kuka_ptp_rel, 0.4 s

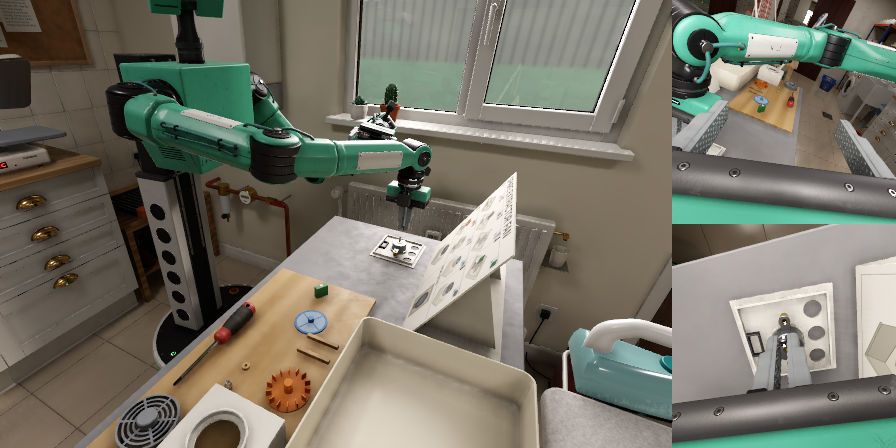R joints 82 7 -90 56 -96 85 -32, 729 -15 75, 0 1 -100, 99 -17 0, 8. L joints 32 19 -8 102 -76 81 -38, 580 104 269, 0 -100 -7, -98 -1 19, 110. Torso joints 663. Base. Camera 810 -886 525, -28 84 -47, 94 33 3

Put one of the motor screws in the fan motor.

R: PTP_REL {A1 -1.36, A2 -1.68, A3 -0.67, A4 -2.59, A5 -0.67, A6 -1.47, A7 -1.12}
R: GRIP(0.0)
